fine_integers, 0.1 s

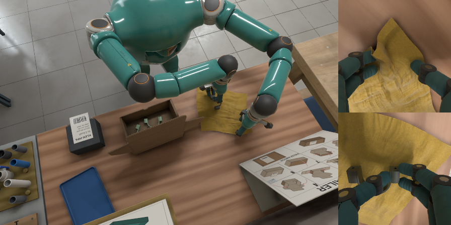R 408 148 822, 1 0 -100, -100 -2 -1, 9, tips 0 -13 144, 12 13 146, -12 12 146. L 574 215 796, 0 0 -100, 63 -77 0, 44, tips 0 31 144, 12 -29 145, -12 -32 145. Base. Camera 715 -180 1646, -33 13 -93, 33 94 1
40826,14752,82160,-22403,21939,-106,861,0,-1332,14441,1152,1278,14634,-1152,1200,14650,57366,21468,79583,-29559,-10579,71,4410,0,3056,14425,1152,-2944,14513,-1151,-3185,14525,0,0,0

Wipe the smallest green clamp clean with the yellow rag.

44408,16787,82060,-17017,26356,-125,0,0,768,13441,1151,-522,13834,-1152,-600,13850,57524,21643,78238,-29616,-10672,125,4744,0,3316,14503,1151,-3080,14633,-1152,-3132,14652,11,6,-1
